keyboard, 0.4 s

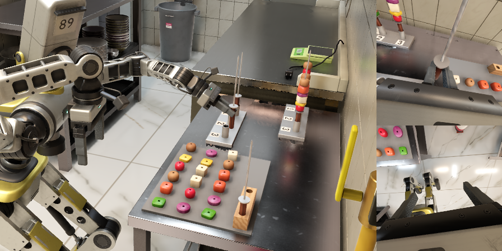R -203 536 902, 0 100 0, -14 0 -99, 110. L 186 666 1400, 84 47 -27, -30 0 -95, 17. Base. Camera 812, 2 46 89, 100 -5 0

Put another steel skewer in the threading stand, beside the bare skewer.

L> a3 f4 w78 q4 x7
